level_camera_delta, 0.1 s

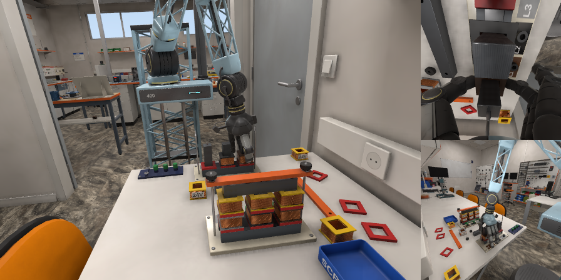R 117 359 791, 17 99 1, -12 1 99, 50, tips 0 -39 165, 30 94 176, 0 35 165, -30 106 171. Camera 430, -2 34 94, 100 6 0

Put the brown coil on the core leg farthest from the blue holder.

R500500500500500500487t500500501i500500500m500500501r500502499
